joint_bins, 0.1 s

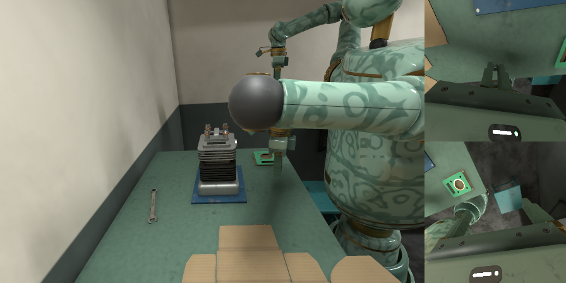R joints 31 142 -18 126 161 -85 35, 301 -411 297, 0 0 -100, 0 -100 0, 110. L joints 107 19 -104 129 -118 92 72, 316 42 99, -1 0 -100, -18 -98 0, 12. Torso joints 282. Base. Camera 380 678 458, 20 -90 -38, -98 -19 -6

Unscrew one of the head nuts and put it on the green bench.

128 128 128 128 128 128 128 255 124 125 118 130 119 120 113 0 128 128 128 128
